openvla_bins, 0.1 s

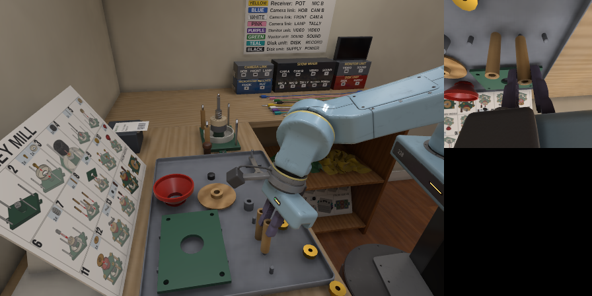R 84 141 483, -28 88 39, 36 47 -80, 17. Camera 451, 0 -86 -50

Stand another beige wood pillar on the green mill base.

128 116 122 128 128 128 46
